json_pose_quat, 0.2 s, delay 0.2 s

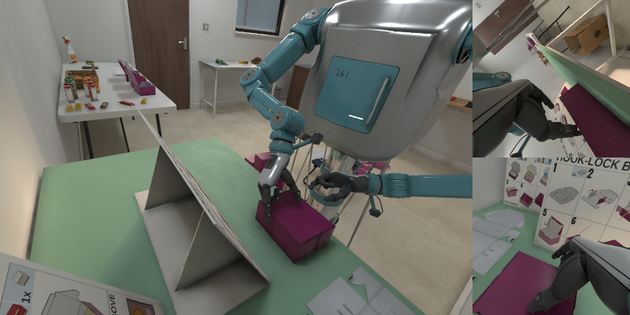R 443 91 89, -16 51 -85, 97 -6 -22, 62, tips 14 -6 124, 15 99 126, 6 44 74. L 303 103 91, 99 -6 -10, 6 100 0, 24, tips 15 -20 125, 15 -74 126, 6 -44 74. Base. Camera 810 326 465, -55 -66 -51, -80 59 10
{"right": {"position": [0.443, 0.091, 0.089], "rotation": [0.254, -0.718, -0.638, -0.113], "gripper": 0.062, "thumb": [0.014, -0.006, 0.124], "index": [0.015, 0.099, 0.126], "middle": [0.006, 0.044, 0.074]}, "left": {"position": [0.303, 0.103, 0.091], "rotation": [0.672, 0.020, 0.740, -0.021], "gripper": 0.024, "thumb": [0.015, -0.020, 0.125], "index": [0.015, -0.074, 0.126], "middle": [0.006, -0.044, 0.074]}, "base": [0.000, 0.000, 0.000]}

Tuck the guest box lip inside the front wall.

{"right": {"position": [0.433, 0.064, 0.160], "gripper": 0.063, "thumb": [0.015, -0.006, 0.124], "middle": [0.006, 0.044, 0.073]}, "left": {"position": [0.272, 0.133, 0.120], "gripper": 0.061, "thumb": [0.015, 0.006, 0.125], "index": [0.015, -0.100, 0.126]}}
